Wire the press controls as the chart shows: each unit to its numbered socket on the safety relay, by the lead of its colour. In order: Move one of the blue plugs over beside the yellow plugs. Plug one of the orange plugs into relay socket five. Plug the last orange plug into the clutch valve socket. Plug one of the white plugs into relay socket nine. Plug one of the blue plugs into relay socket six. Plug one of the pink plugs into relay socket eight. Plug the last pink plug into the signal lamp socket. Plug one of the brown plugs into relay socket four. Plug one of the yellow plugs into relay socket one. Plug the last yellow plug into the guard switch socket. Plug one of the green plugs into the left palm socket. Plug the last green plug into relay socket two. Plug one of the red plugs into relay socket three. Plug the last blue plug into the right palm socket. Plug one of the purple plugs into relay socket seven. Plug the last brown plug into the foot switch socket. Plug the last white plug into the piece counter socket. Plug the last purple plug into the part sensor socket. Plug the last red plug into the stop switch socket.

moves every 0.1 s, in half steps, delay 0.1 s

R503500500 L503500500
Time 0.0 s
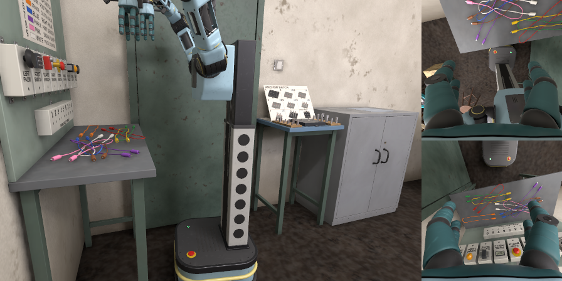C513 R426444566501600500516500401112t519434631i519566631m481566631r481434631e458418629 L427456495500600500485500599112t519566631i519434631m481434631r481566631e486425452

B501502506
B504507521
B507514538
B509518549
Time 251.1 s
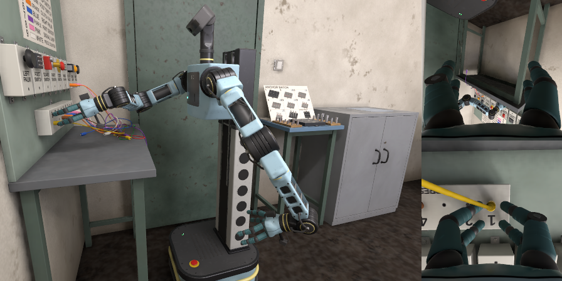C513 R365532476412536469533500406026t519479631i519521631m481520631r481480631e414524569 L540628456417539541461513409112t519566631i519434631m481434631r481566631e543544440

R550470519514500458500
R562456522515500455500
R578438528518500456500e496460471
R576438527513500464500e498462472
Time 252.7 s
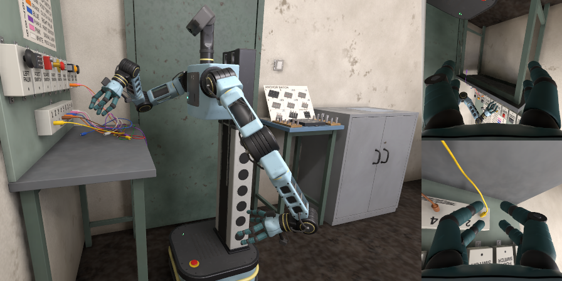C513 R391527497460576448579501439026t519479631i519521631m481520631r481479631e410525587 L540628456417539541461513409112t519566631i519434631m481434631r481566631e543544440

R524508593513416494500
R522508594511416495500
R525508595512416496500
R524508593510416498500
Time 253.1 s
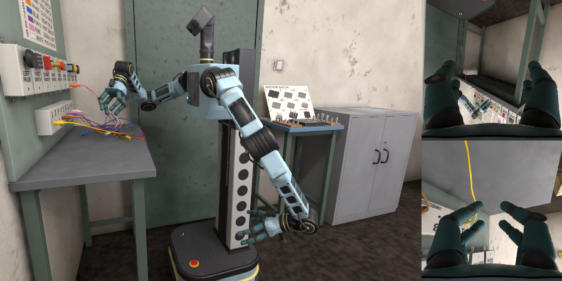C513 R396529513491580441599500486026t519479631i519521631m481520631r481479631e412526606 L540628456417539541461513409112t519566631i519434631m481434631r481566631e543544440

R526514592510416500500
R526538589508416501500
R527566584508420501500
R523598567506434501500
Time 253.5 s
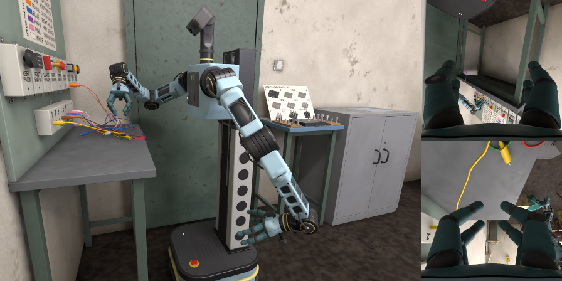C513 R401533529519584449593501536026t519479631i519521631m481520631r481479631e415525617 L540628456417539541461513409112t519566631i519434631m481434631r481566631e543544440

R517612549504452499500
R510586527503472500500
R506544513
hold
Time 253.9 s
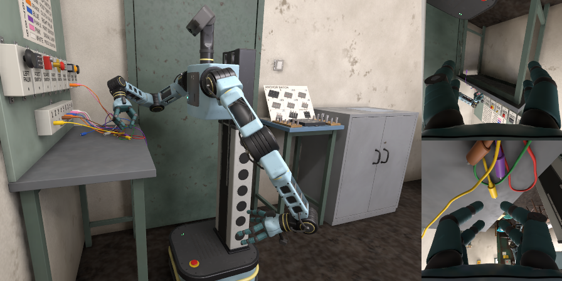C513 R404550537532584457580500560026t519479631i519521631m481520631r481479631e421530623 L540628456417539541461513409112t519566631i519434631m481434631r481566631e543544440

hold
hold
R502512499490496493500
R503524498480492482500
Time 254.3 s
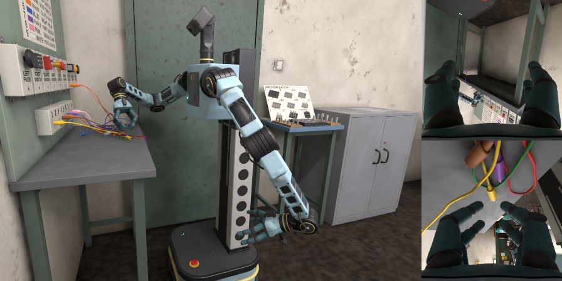C513 R404551537533585458579500561026t519479631i519521631m481520631r481479631e421530623 L540628456417539541461513409112t519566631i519434631m481434631r481566631e543544440

R504532495474488477500
R504534495472488478500
R505532497477490482500
R503530498484494487500
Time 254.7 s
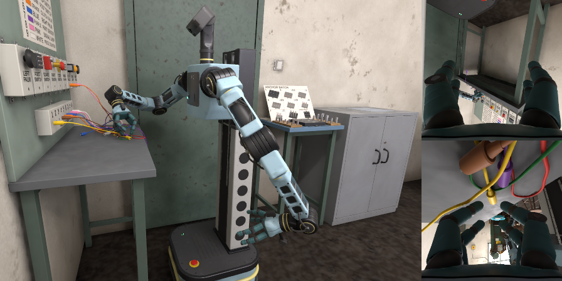C513 R405556536546572448575499566026t519479631i519521631m481520631r481479631e424534623 L540628456417539541461513409112t519566631i519434631m481434631r481566631e543544440

R503526500
R503524500496498498500
hold
hold
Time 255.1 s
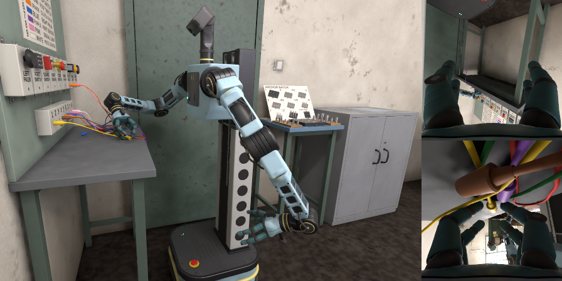C513 R406560535551567446573500568026t519480631i519521631m481520631r481479631e426537623 L540628456417539541461513409112t519566631i519434631m481434631r481566631e543544440

Rt500499500
hold
Ri500500501
Rt500505500i500495501m500495500r500506500
R500502500t500504500i500496500m500497500r500504500
R500500500t500510497i500485495m500484495r500516494
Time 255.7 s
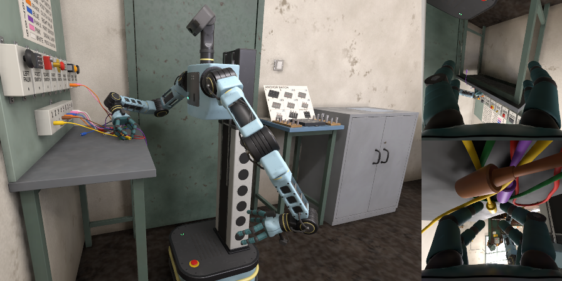C513 R406560536551567446573500568024t518481631i519520631m481519631r481481631e426537623 L540628456417539541461512409112t519566631i519434631m481434631r481566631e543544440

Rt500520491i500469485m500470485r500530484
R500500500t500525487i500462477m500463477r500537477
R501504502t500520490i500470482m500475484r500525485
R501510502t500514494i500478489m500484492r500515492
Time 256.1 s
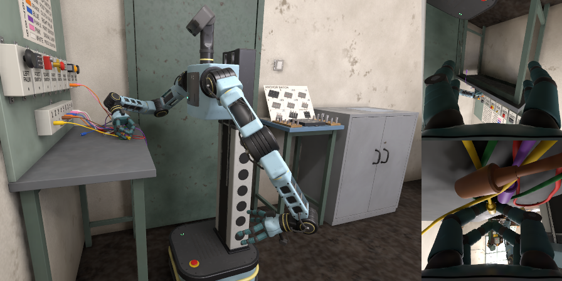C513 R406561535551567446573500568008t519488629i519512629m481505626r481496626e426537623 L540628456417539541461513409112t519566631i519434631m481434631r481566631e543544440

R501514502t500508498i500486495m500492497r500507498
R501518502t500511496i500482492m500488495r500511495
R501520502t500514495i500479490m500484492r500515492
Rt500517492i500475487m500480488r500519488
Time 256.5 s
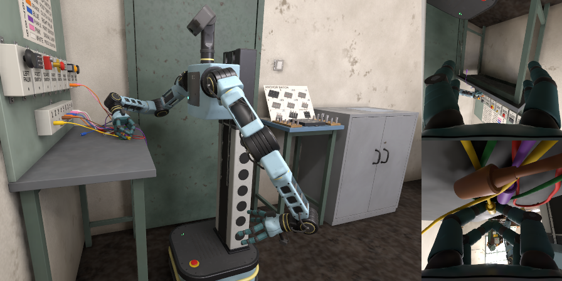C513 R406561535550567446573501568009t518487629i519512628m481506628r481495627e426537623 L540628456417539541461512409112t519566631i519434631m481434631r481566631e543544440

Rt500520491i500472484m500477485r500522486
R498518501t501522489i500469481m500475482r500525483
R498502501t501523488i500468480m500473481r500527481
R502484499500502500500
